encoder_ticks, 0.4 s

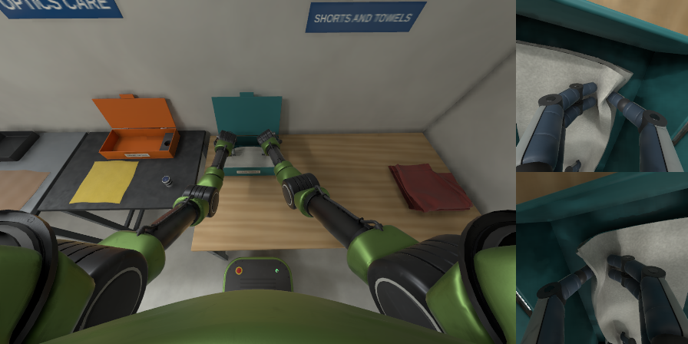R joints -17 41 39 -27 -37 -142, 764 -46 36, 14 0 -99, -99 8 -14, 15, tips 0 -16 144, 12 16 146, -12 16 146. L joints -7 34 51 -17 -39 -155, 761 157 35, 14 0 -99, 98 14 14, 15, tips 0 16 144, 12 -15 146, -12 -15 146. Torso joints 662. Base. Head 0 58. Camera 105 1 853, 53 0 -85, 0 -100 0
1850,2517,2487,1736,1632,435,15,0,-16,144,12,16,146,-12,16,146,1964,2440,2623,1849,1605,284,15,0,16,144,12,-15,146,-12,-15,146,662,0,0,2048,2048,2708

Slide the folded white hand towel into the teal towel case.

1850,2517,2486,1735,1633,435,26,0,-23,146,12,23,147,-12,22,147,1964,2439,2623,1849,1605,284,27,0,23,145,12,-23,146,-12,-22,146,662,0,0,2048,2048,2708
